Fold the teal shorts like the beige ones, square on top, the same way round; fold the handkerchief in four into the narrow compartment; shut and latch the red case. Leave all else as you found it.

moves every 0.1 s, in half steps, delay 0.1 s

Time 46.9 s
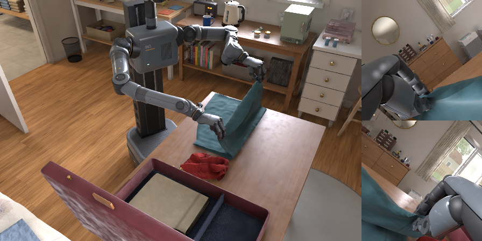C538 R546738524549581467567441454002t516534624i524551625m506554627r487548621e422698576 L602712606539588472429548552000t517465624i524449625m506450626r487452621e575694723

R484508507497498493500 L455518530492498490500
R484510509497498495500 L455522530494500491500e490494529
R486510509495496495500 L457522530494500491500
R486510507495496495500 L458524528494498491500
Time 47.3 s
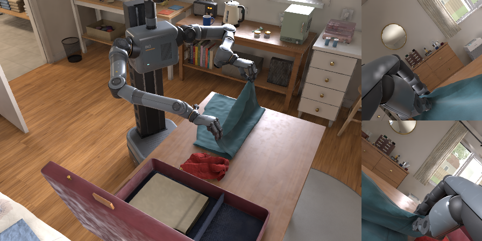C538 R542741526553578466565437458002t516534624i524551625m506554627r487548621e416705577 L591717614547582467433557548000t517465624i524449625m506450626r487452621e572694731

R484510507497498493500 L458526526494498491500
R484512507497498495500 L460526525496498491500
R486510507497498495500 L462526525495498493500
R488510508e485528513 L463530523
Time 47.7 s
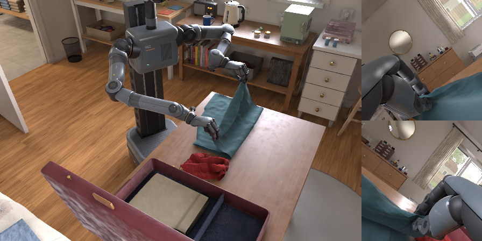C538 R539743528557575465564433461002t516534624i524551625m506554627r487548621e411711579 L582722619553577464437564544000t517465624i524449625m506450626r487452621e571698734

R486512507498500498500e487530514 L463534523496500497500
R486512507498500498500e485526511 L465536521499498496500
R486514507498498498500e488524510 L467538522499498496500
R489514506498498498500e487524512 L467540520499498496500
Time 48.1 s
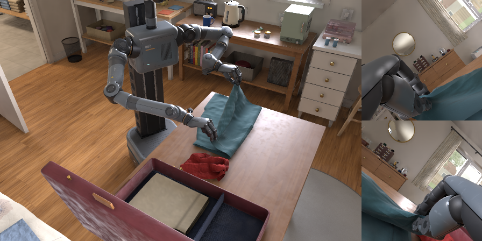C538 R537745530558573465562432461002t516534624i524551625m506554627r487548621e409715581 L576728624555575463438566542000t517465624i524449625m506450626r487452621e569702735

R489514506498500498500 L467544520498498498500
R488514508498500498500 L467546520496498497500
R489512506498498498500 L472544519497498495500
R491510504498498498500 L477538514
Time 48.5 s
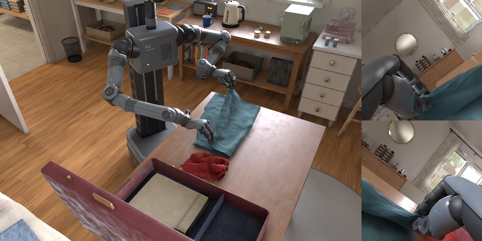C538 R534749531560572464562430463002t516534624i524551625m506554627r487548621e406720584 L568739629558572462440569540000t517465624i524449625m506450626r487452621e565712737

R493510503 L484528509e494512501
L491514506500500500500
hold
hold
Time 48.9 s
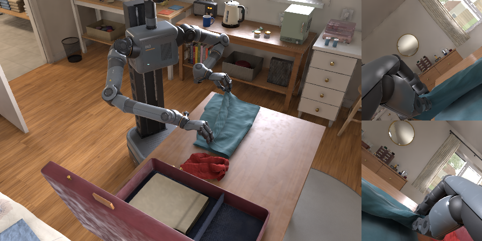C538 R533750532561571465561430464002t516534624i524551625m506554627r487548621e405721585 L565744630559571462441570539000t517465624i524449625m506450626r487452621e564714737

L500500500
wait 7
R498502502 L496504501
R495504503 L491512504
R493506505498500500500 L485518505
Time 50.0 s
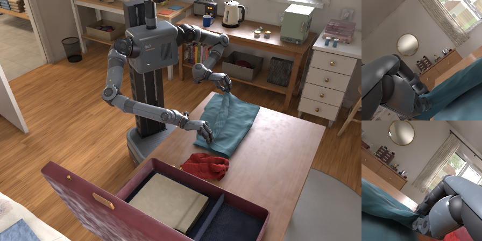C538 R533751532561571465561430464002t516534624i524551625m506554627r487548621e405722585 L564745631559571462440570539000t517465624i524449625m506450626r487452621e564715737

R491508504 L482522507
R491508506 L480524506498500500500
R491506504 L480524506
R491506504 L483520505
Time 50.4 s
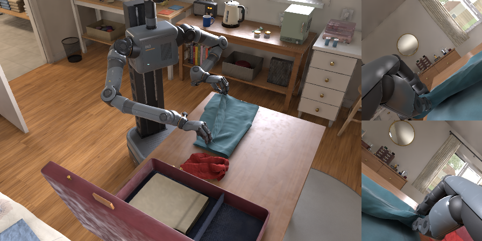C538 R531752533561571464561429464002t516534624i524551625m506554627r487548621e403724586 L560750632559571461440570539000t517465624i524449625m506450626r487452621e561719737

R493506503 L487512504
L493506503
hold
hold
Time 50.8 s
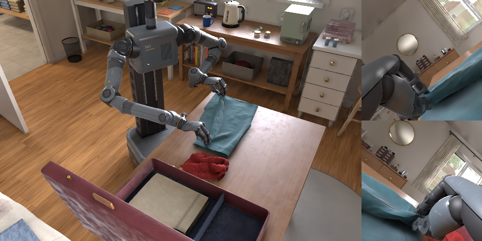C538 R530753533561571464561429464002t516534624i524551625m506554627r487548621e402724587 L559752633559571461440570539000t517465624i524449625m506450626r487452621e560721737

L500500500
hold
Rt505534485i498480491m500487493r500502500 Lt504466485i498520491m500511494r500499500
R498498502t502515494i500499499m500502497r499508501 L500498502t502485494i500500499m500495498r499492501
R498496502t500487500i502521501m500519499r498526502 L498496502t500512499i502479501m500475500r498474502
R498494502t501475500i503532501m500529499r497533500 L498494502t500526500i503468501m500468500r497466500
R498494502t501470500i503532498m500525499 L498494502t500531500i503468497m500476499
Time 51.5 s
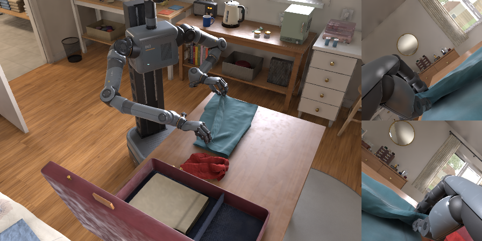C538 R530752534561571464561429464029t516524624i525568627m506571626r485571623e402724587 L558752633559571461440571539028t517475624i525432627m506428626r485429623e560721737

R498494502t500483499i502518497r499512498 L498494502t500518500i502482498m500486499r499489498
R498496502t500495499i501505498r499505499 L498496502t500505499i501494499r500495499
R498496502 L498496502
R498496502 L498496502i500501500
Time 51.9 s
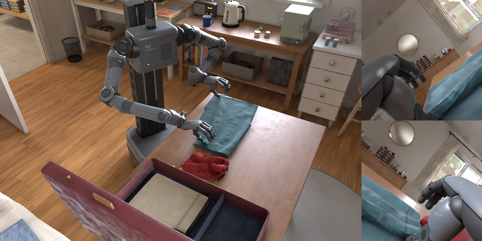C538 R529751534561571464561429464060t517508623i527585624m506585625r484584621e401724587 L558751633559571461440570539061t517492623i527414625m506415625r484416621e560720738

R500494502 L498494502
R500496502 L498494502
R500494502
R498496502 L498496502
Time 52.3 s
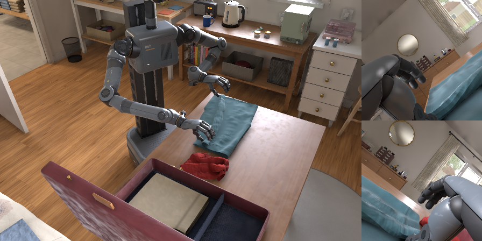C538 R529750534561571464561429464060t517508623i527585624m506585625r484585621e400723586 L557750633559571461440570539060t517492623i527415625m506415625r484415621e560720738

R498496502 L498494502
R498496502 L498494502
R498494502 L498496502
R498496502
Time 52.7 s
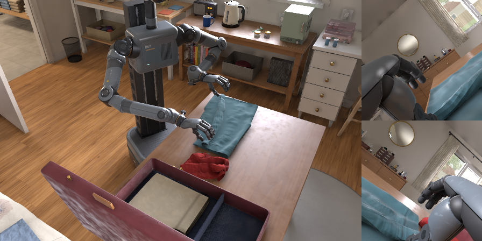C538 R529749535561571464561429464060t517508623i527585624m506585625r484585621e400723586 L557748634559571461440570539060t517492623i527415625m506415625r484415621e560720738

L500498500
L500498500
hold
hold
R504490503503500505500t500497501i500503501m500503500r500504500 L504490493503500505500t500504500i500496500m500496499r500496500e508496491
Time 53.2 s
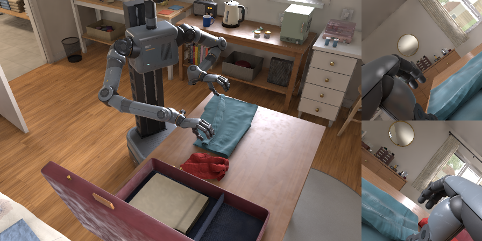C538 R529749535561571464561429464060t517508623i527585624m506585625r484585621e400723586 L557748634559571461440570539060t517492623i527415625m506415625r484415621e560720738

R507478507506502511500t500491501i501509501m500509500r499509500 L505480485508500512500t500510500i501491500m500491499r499490500e511494486
R510468512511504518500t500486500i501513500m500514500r499513500 L507470477513500519500t500514500i501489500m500486499r499486500e503506484
R511464516516506524500t500484498i501512500m500516500r499513500 L506464471516500524500t500516499i501488500m500484500r499484500e467556489
R510470520517506526500t500488497i501509499m500513499r499512500 L506470469515498526500t500512498i501490499m500487500r499490500e438594483
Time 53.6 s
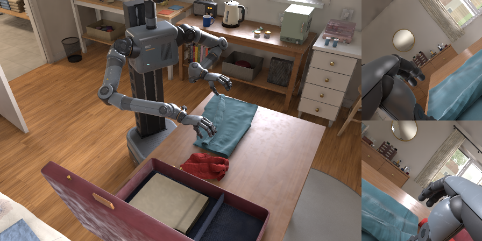C538 R530745537552579467567438458083t517497624i528596625m506597625r483596622e402714581 L558744630551579467434561543083t517504623i528405625m506403624r483403621e559724735

R512482523517506526500t500493498i501507498r499509499 L508480471515498526500m500493500r499493500e442590464
R512492521517504526500m500503500 L504492468515500526500i501495499e471560443
R512498521520504524500 L499498463517500526500t500501500e496536428
R511498525520504524500 L496500460517500526500
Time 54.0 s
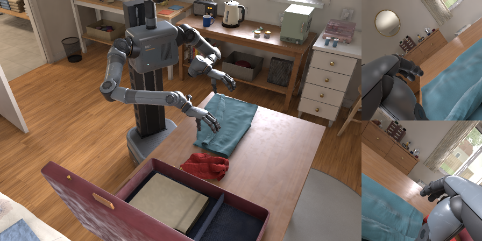C538 R531742541537589475574455450096t516488622i529605623m506607624r482607621e407708578 L558740624536590476424544549096t517512622i529396624m506393624r482393621e551737728

R511498527517506526500 L494500460515500526500
R511500529517506526500 L492500460515500526500
R511502527520504524500 L491500462515500526500
R511502525520504524500 L493502464515500526500
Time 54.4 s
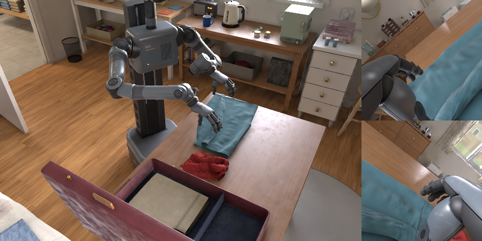C538 R533742547518597487578478441096t516487622i529606623m506607625r482607621e416703577 L556741616518598488418522553096t517513622i529394623m506393624r482393621e551742711

R510502522518506524500 L495504466515500526500
R508502520518506524500 L498502469515500526500
R509504516518504524500 L499504475515500526500
R508506510514502521500 L500508482514500521500e503492464
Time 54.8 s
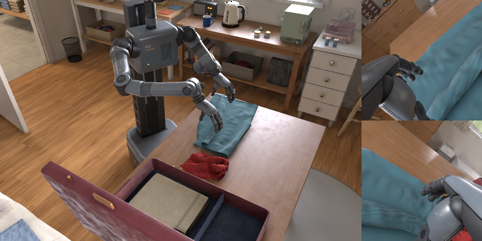C538 R535743552498600503577503436096t516487622i529606623m506607625r482607621e429698578 L554742608496600502416496554096t517513622i529394623m506393624r482393621e549743693

R507510506511502515500 L503510486511500515500e512486480
R505518503508502510500 L504516491506500509500e507494493
R506524501507500507500 L502526492502500509500e498502502
R506532501505500505500 L501536494503500507500
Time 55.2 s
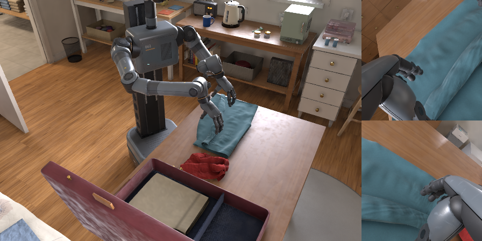C538 R536746554487599511575517436096t516487622i529606623m506607625r482607621e436698580 L554745605486599509417483554096t517513622i529394623m506393624r482393621e550742691

R506536499503500505500 L503540496503500505500
R507534497503500505500 L503534496503500505500
R505522497 L502524498
R502510498502500500500 L500512500
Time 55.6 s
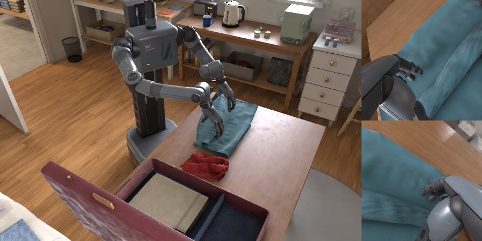C538 R537752554484598514574522437096t516487622i529606623m506607625r482607621e439699581 L554752605482598512418478553096t517513622i529394623m506393624r482393621e549743692

R500504500 L500504500500500500500
hold
hold
hold
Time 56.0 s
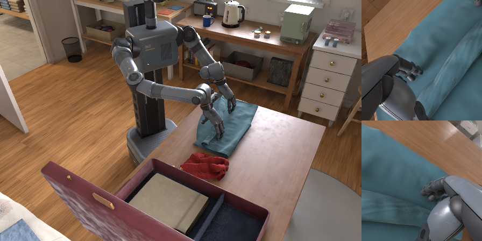C538 R537754553483598515574522437096t516487622i529606623m506607625r482607621e440700582 L555753604481597512418478553096t517513622i529394623m506393624r482393621e549743692

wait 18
R495500503 L493498503
R489500506 L489498506
R482498507e481510494 L482500509
R478498508 L478500510
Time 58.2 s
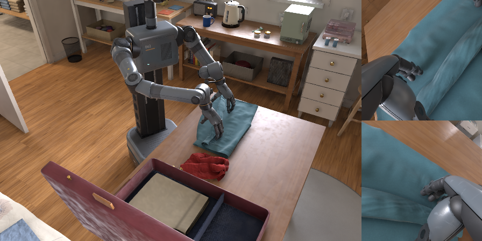C538 R535754554483598515574522437096t516487622i529606623m506607625r482607621e437701581 L552753606481598512418478553096t517513622i529394623m506393624r482393621e548744693

R478500510 L476500509
R476500507 L476500509
R478500510500500502500 L476500509
R476502509 L476500509
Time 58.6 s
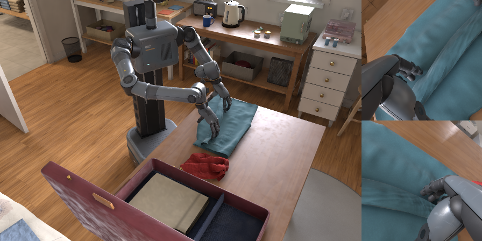C538 R530754556483598514574522437096t516487622i529606623m506607625r482607621e432702579 L547754608481598512418478553096t517513622i529394623m506393624r482393621e546745694

R478500510 L476500509
R478500510 L476500509
R478500510500500500500 L476500509e505498507
R476500509 L476500509e516490509
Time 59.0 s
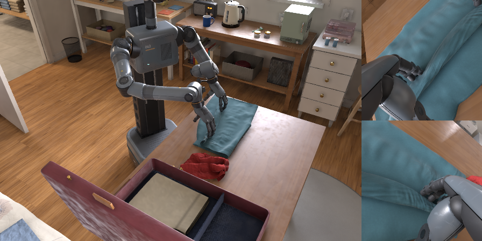C538 R526754558483598514574522437096t516487622i529606623m506607625r482607621e428702578 L542754610481597512418478553096t517513622i529394623m506393624r482393621e545746695

R478500510 L478498510e523486509
R478500510 L476498509e525484507
R478500510 L476500509e523484507
R478500510 L478500510e521484506
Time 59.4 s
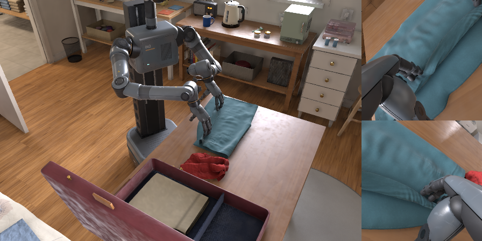C538 R521754561483598514574522437096t516487622i529606623m506607625r482607621e422703577 L537754612481598512418478553096t517513622i529394623m506393624r482393621e549743696

R482498507 L482500509e517486506
R487500504 L487500505e512490502
R493500503 L493500503
L498500502
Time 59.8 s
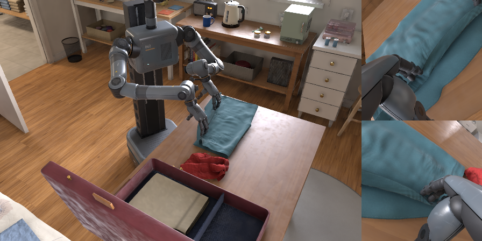C538 R518754562483598514574522437096t516487622i529606623m506607625r482607621e418703577 L534754614481598512418478553096t517513622i529394623m506393624r482393621e553740697

R500500500
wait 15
Li500501500
hold
hold
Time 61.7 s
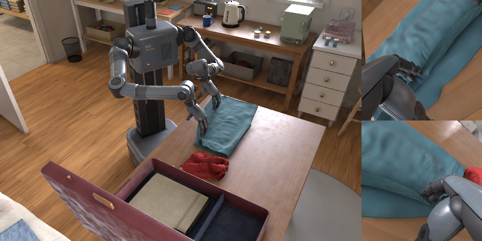C538 R518754562483597514574522437096t516487622i529606623m506607625r482607621e418703577 L534754614481597512418478553096t517513622i529394624m506393624r482393621e553740697

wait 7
Li500500499
Li500501500
Li500502500
Li500504501
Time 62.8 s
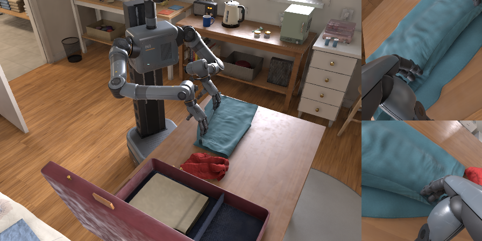C538 R518754562483597514574522437096t516487622i529606623m506607625r482607621e418703577 L534754614481597512418478553096t517513622i529395623m506393624r482393621e553740697

Li499506502
Li499506502
Li499506502
Li500505501
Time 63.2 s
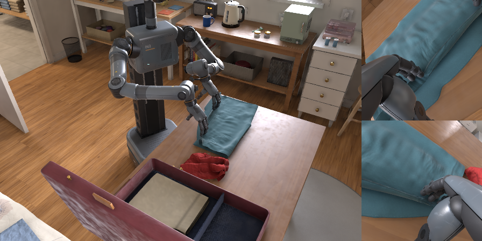C538 R518754562483597514574522437096t516487622i529606623m506607625r482607621e418703577 L534754614481597512418478553096t517513622i528402625m506393624r482393621e553740697

Li500505501
Li500501501
Li501491499
Li501489498
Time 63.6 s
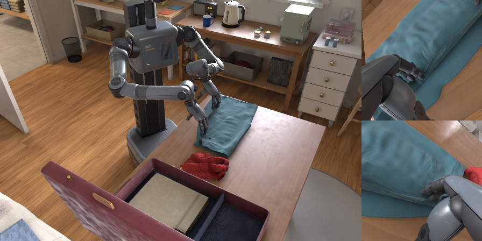C538 R518754562483597514574522437096t516487622i529606623m506607625r482607621e418703577 L534754614481597512418478553096t517513622i528402626m506393624r482393621e553740697

Li501491497
Li501495498
hold
Li500497499
hold
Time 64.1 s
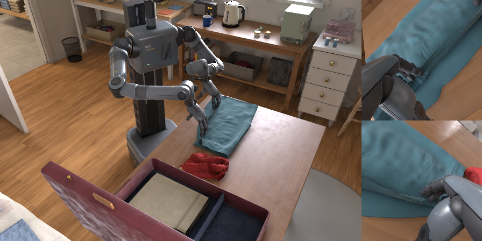C538 R518754562483597514574522437096t516487622i529606623m506607625r482607621e418703577 L534754614481597512418478553096t517513622i529396624m506393624r482393621e553740697

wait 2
Li500498499
Li500499500
L498500500
R495500503 L493500503
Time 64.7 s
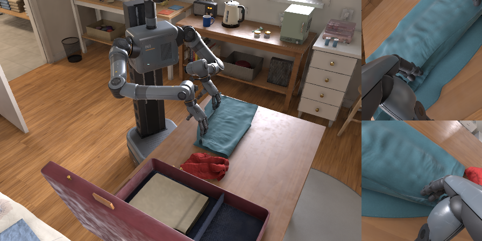C538 R518754562483597514574522437096t516487622i529606623m506607625r482607621e418703577 L534754614481597512418478553096t517513622i529395624m506393624r482393621e553740697

R489500506 L489500506498500500500e509494504
R482500509 L480500508498500498500e516486503
R478498510 L476500509498500498500e516484501
R476498509 L473502511498500498500e516484501
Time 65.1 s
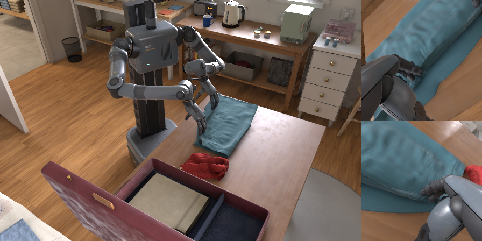C538 R514754564483598514574522437096t516487622i529606623m506607625r482607621e414703577 L530754615482598511418479553096t517513622i529394623m506393624r482393621e556738698

R478500510 L473502511498500498500e518484500
R478500510 L475500511498502498500e519482496
R478500510 L475500511e517482495
R476500509 L473502511498500498500e518480493
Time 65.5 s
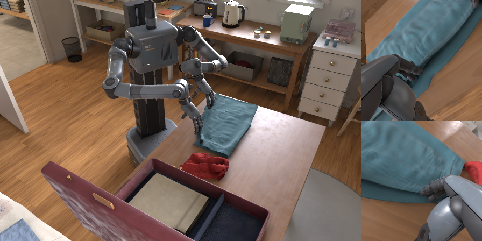C538 R509754566483598514574522437096t516487622i529606623m506607625r482607621e409703577 L524754618485598510418482554096t517513622i529394623m506393624r482393621e560734697

R477500512 L473502511r500501499e516478491
R477500512 L475500511498500498500e516478489
R480500510 L478500510e515480487
R482500507 L487502505r500499500e510488492
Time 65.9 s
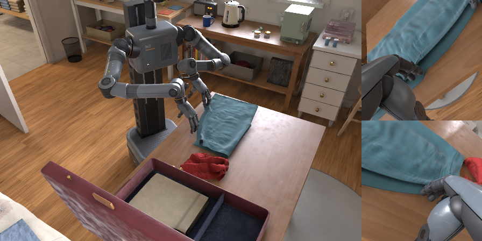C538 R504754568483598514574522437096t516487622i529606623m506607625r482607621e404703577 L519754620487599509417484554096t517513622i529394623m506393624r482394621e563730694

R487500505
L498500500
hold
hold
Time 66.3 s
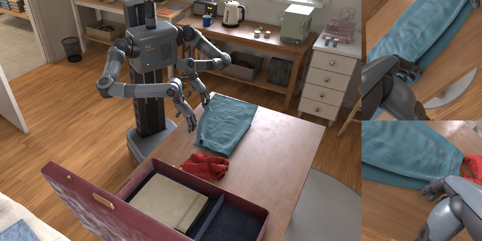C538 R503754569483597515574522437096t516487622i529606623m506607625r482607621e402703577 L518755620486599509417484554096t517513622i529394623m506393624r482393621e563729694

hold
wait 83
R500490500498500500500 L512492492
R502482498 L526484485
R505472495498500498500 L541474480498500500500
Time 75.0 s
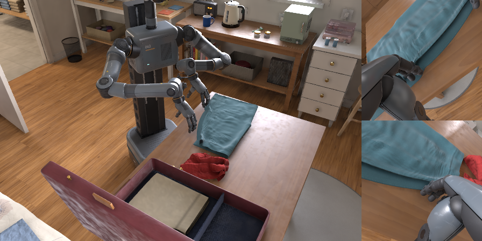C538 R503753569483598514574522437096t516487622i529606623m506607625r482607621e402703577 L519754620486599509417484554096t517513622i529394623m506393624r482393621e564729694

R508466491498500498500 L552468476
R510464490496500497500 L555468479
R510468490496500497500 L553470482
R511474488498500498500 L547470487
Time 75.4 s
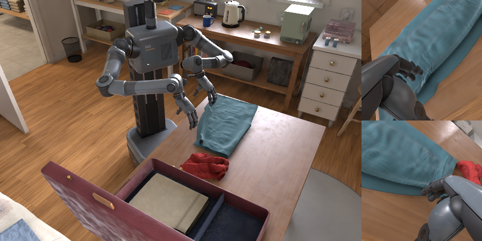C538 R505746567485598512575519436096t516487622i529606623m506607625r482607621e404699576 L531747614486599508417484554096t517513622i529394623m506393624r482393621e567724695

R511480484498500498500 L543472490e517474507
R512488482 L542476496500498500500e522462513
R514494482 L540476502502496502500e523456517
R514496480502500502500 L541476508502494502500e524452523
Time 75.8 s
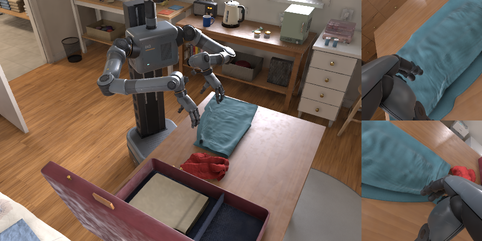C538 R507742564486598511575518436096t516487622i529606623m506607625r482607621e405698576 L539742612486599508417484554096t517513622i529394623m506393624r482393621e570719697

R517496477 L544478515501494504500e522450531
R517496475 L549480522503494505500e516458540
R518496471500500500500 L550480526503496505500
R520496469502498500500 L551480533501496504500
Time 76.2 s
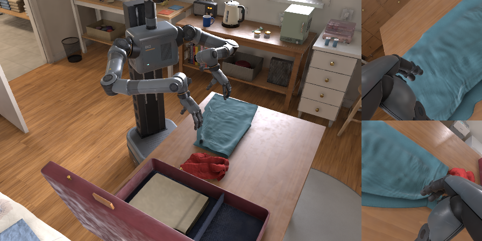C538 R510741559485598512575519436096t516487622i529606623m506607625r482607621e410698575 L549737615483598509415480549096t517513622i529394623m506393624r482393621e575709703

R521498467 L553482541504494503500
R523498466502500502500 L554484548504494503500
R524498462 L553484551503494505500
R524498462 L552486557501494504500
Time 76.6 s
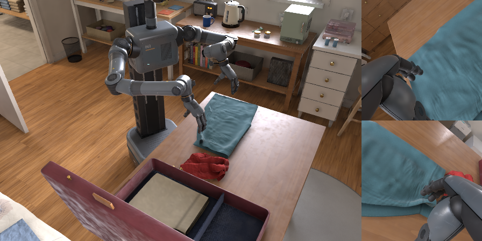C538 R515741551484598514575521437096t516487622i529606623m506607625r482607621e416697575 L560733624479597511414477546096t517513622i529394623m506393624r482393621e575704715

R524500462500500500500 L551488559502494502500
R519500467 L540492553504496503500
R515500475500500500500 L529494540504496503500
R509500487 L514496521
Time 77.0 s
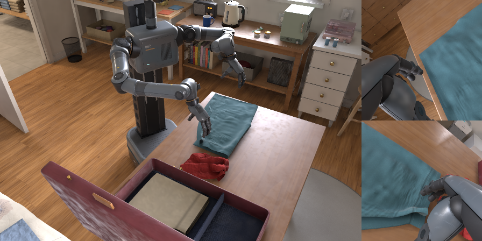C538 R520741543483597514575522437096t516487622i529606623m506607625r482607621e424695576 L571731636476596511413473542096t517513622i529394623m506393624r482393621e572699730

hold
hold
hold
hold
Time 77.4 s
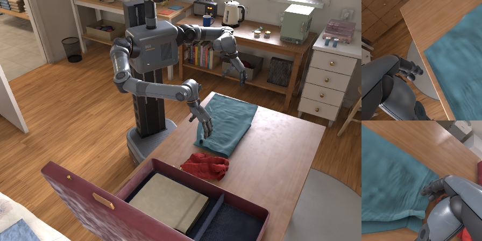C538 R521741542483598514575522437096t516487622i529606623m506607625r482607621e426695576 L572730638475596511413473541096t517513622i529394623m506393624r482393621e571699732

hold
hold
hold
hold
hold
hold
hold
L500500500
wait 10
R500506500e502510502
R500514500
